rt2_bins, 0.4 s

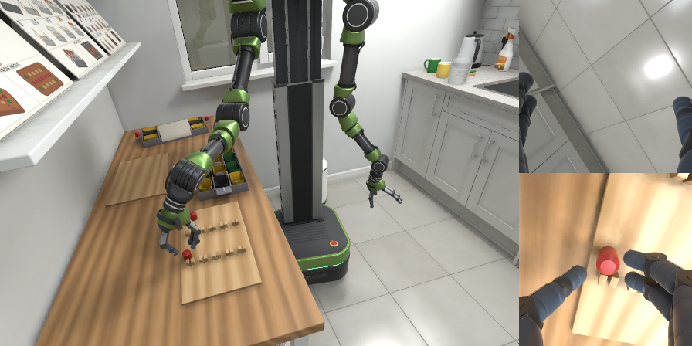R 684 -525 918, 0 0 -100, -48 88 0, 35, tips 0 -26 145, 12 25 147, -12 25 147. L 196 382 552, 29 41 -87, -50 -71 -50, 126, tips 0 75 145, 12 -74 147, -12 -74 147. Base. Camera 1327 -294 1539, -85 3 -53, 10 99 -10

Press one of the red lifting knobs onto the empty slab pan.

0 128 129 115 128 129 128 185 128 128 128 128 128 128 128 128 128 128 128 128 128 128 128 0 128 128 128 128 128 128 128 128 128 128 128 128
